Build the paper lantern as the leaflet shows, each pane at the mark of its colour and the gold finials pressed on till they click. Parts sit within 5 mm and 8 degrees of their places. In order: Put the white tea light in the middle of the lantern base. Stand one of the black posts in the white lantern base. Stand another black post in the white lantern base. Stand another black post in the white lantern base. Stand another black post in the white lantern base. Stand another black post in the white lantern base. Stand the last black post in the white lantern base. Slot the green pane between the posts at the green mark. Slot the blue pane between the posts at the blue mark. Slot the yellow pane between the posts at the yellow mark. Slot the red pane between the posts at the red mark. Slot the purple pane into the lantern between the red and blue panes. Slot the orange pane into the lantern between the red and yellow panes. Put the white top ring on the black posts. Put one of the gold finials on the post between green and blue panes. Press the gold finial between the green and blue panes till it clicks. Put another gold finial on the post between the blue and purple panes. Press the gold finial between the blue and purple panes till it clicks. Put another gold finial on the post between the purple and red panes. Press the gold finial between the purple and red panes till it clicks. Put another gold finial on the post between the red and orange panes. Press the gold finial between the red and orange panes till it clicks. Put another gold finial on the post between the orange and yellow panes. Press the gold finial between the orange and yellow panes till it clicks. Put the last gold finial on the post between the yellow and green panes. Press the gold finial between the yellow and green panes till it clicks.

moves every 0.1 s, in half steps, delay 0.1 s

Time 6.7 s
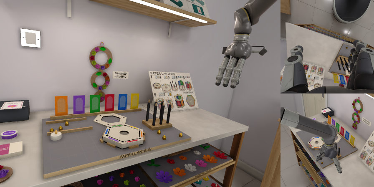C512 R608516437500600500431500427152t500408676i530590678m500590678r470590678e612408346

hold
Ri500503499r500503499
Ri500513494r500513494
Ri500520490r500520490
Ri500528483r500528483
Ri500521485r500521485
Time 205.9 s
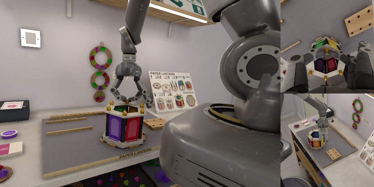C512 R490548426504600500600496501008t500482658i530605672m500513660r470595676e512415356

R500494500
R500490500t500499500i500508495m500503500r500511494
R500490500t500503499i500520485m500497499r500529481
R500492503t500505498i500516488m500494497r500522486
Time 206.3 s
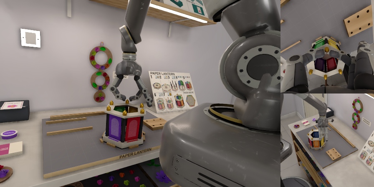C512 R490547426504600500600496501013t500480658i530607671m500517660r470601674e513414355

R500494503t500506500i500514489m500495500r500518486
R500494503m500496501
Rt500503501m500497502r500505496
R500498500t500503500m500495500
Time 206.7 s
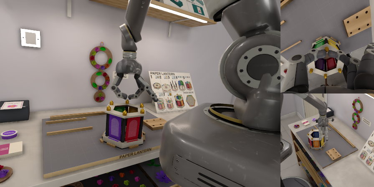C512 R490545427504600500600496501002t500486658i530623659m500511660r470623658e514414355

Rt500504500m500496500
Rt500504500
Rt500501499i500501499m500497498r500499501
R500502500t500501499i500498501m500495498r500495504
R500506500i500497503r500494505
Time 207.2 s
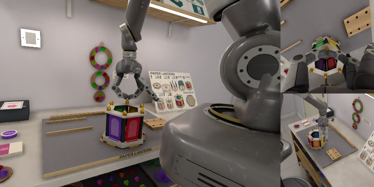C512 R490545427504600500600496501000t500488658i530623659m500508661r470625657e514414355

R501510498t500502499i500497502m500496498r500493506
R501512498i500499501r500492506
R502516497t500503498m500495497r500495504
R502520497t500503499i500498501r500498501
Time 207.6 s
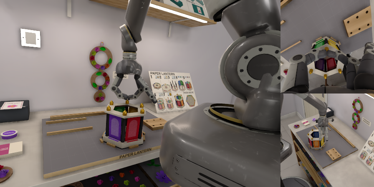C512 R490546427504600500600496501000t500488657i530618663m500507659r470617664e513414355

R501520498i500501499m500495500
R502522497i500501499
R502526497i500498501
R504530495i500498502
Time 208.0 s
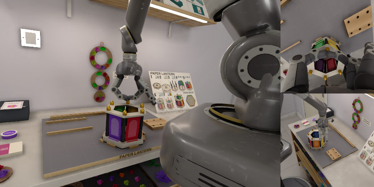C512 R490547427504600501600496501000t500488656i530618663m500506657r470615665e513414355

R499502502500500500500i500498501
R499500502498500499500
Ri500500499
Ri500499500m500495499
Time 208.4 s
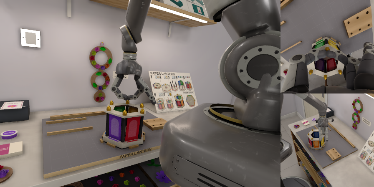C512 R490547427504600501600496502000t500487657i530615665m500506658r470615665e513414355

Rt500505498i500498502m500494498r500498501
Ri500497503r500497502
Ri500497503m500493497r500497502
R501500498498500499500t500502500i500499501m500497500r500500501
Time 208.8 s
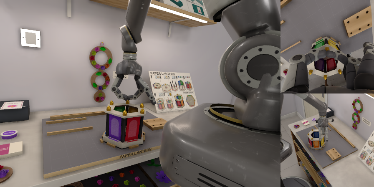C512 R490547427504600501600496501000t500488657i530614666m500506658r470613666e513414355

R501492498t500488505i500505496m500514506r500506496
R500468497t500473509i500511491m500531510r500511492
R499438492t500472507i500511491m500534509r500510491
R499420484m500523505r500507494
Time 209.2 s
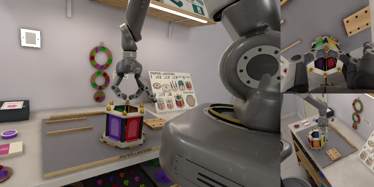C512 R490543427505600500600495501016t500478662i530617663m500518664r470618663e515413354

R499416477
R501428478
R502450484
R499472492
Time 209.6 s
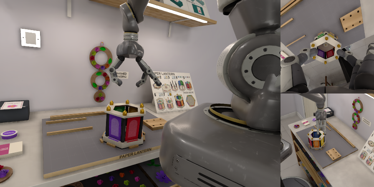C512 R490526422504600501600496501058t500459666i530624657m500540669r470625657e526407346

hold
Rt500499500
hold
hold
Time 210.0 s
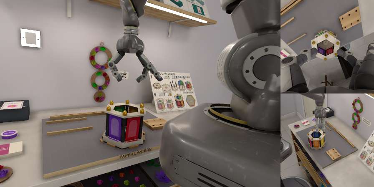C512 R490522421504600500600496501060t500457666i530624657m500541669r470625657e528406345

hold
hold
Rt500501500
hold
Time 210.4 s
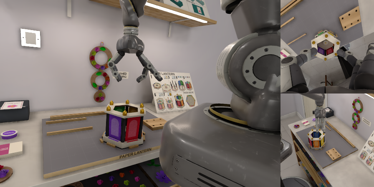C512 R490522421504600500600496501060t500457667i530624657m500541669r470625657e528406345

hold
hold
hold
hold
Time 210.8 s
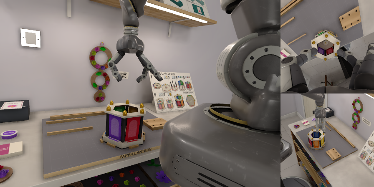C512 R490522421504600500600496501060t500457667i530624657m500541669r470625657e528406345

done
